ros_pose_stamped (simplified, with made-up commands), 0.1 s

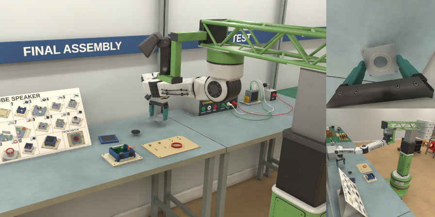R 966 -135 53, 1 0 -100, 94 34 0, 87. Base. Camera -604 938 732, 78 -55 -31, -57 -82 3
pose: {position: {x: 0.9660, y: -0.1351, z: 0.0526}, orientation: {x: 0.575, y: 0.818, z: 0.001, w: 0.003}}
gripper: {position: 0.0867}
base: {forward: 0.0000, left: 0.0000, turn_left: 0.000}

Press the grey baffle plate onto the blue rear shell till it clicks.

pose: {position: {x: 0.9357, y: -0.0940, z: 0.0672}, orientation: {x: 0.589, y: 0.808, z: -0.004, w: 0.002}}
gripper: {position: 0.0760}
base: {forward: 0.0001, left: 0.0002, turn_left: 0.000}
